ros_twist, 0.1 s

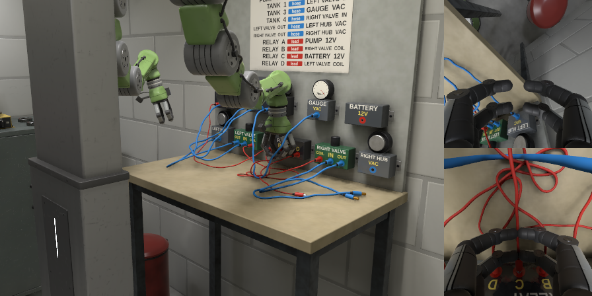R 594 -20 55, 9 0 -100, 0 100 0, 0, tips 18 -7 131, 18 7 132, -18 8 131, -18 -8 131. L 489 469 134, 22 -19 -96, 65 76 0, 14, tips 19 15 130, 18 -15 130, -18 -15 130, -18 15 130. Base. Camera -514 -889 395, 68 70 -21, 72 -69 0

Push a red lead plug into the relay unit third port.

right_twist: {linear: {x: 0.007, y: 0.000, z: 0.003}, angular: {x: 0.02, y: -0.24, z: -0.01}}
right_gripper: {position: 0.001}
right_thumb: {thumb_x: 0.000, thumb_y: 0.000, thumb_z: 0.000}
right_index: {index_x: 0.000, index_y: 0.000, index_z: 0.000}
right_middle: {middle_x: 0.000, middle_y: 0.000, middle_z: 0.000}
right_ring: {ring_x: 0.000, ring_y: 0.000, ring_z: 0.000}
left_twist: {linear: {x: 0.000, y: 0.000, z: 0.000}, angular: {x: 0.00, y: 0.00, z: 0.00}}
left_gripper: {position: 0.014}
left_thumb: {thumb_x: 0.000, thumb_y: 0.000, thumb_z: 0.000}
left_index: {index_x: 0.000, index_y: 0.000, index_z: 0.000}
left_middle: {middle_x: 0.000, middle_y: 0.000, middle_z: 0.000}
left_ring: {ring_x: 0.000, ring_y: 0.000, ring_z: 0.000}
cmd_vel: {linear: {x: 0.000, y: 0.000}, angular: {z: 0.00}}
